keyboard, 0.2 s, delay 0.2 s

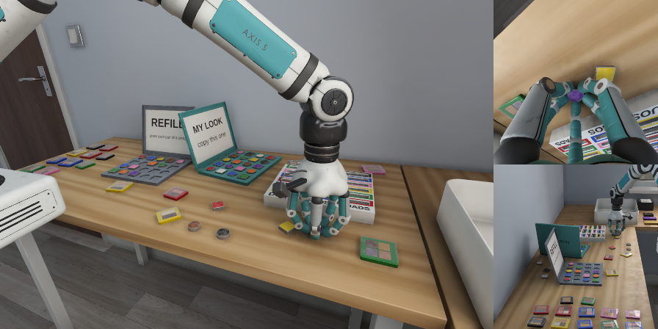R 125 318 427, 0 100 0, 31 0 95, 24, tips 0 -20 147, 18 -6 147, 12 16 147, -12 17 147, -19 -6 147. Base. Camera 333, -2 38 92, 100 4 0

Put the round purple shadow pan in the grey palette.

> a11 r12 w5 x15
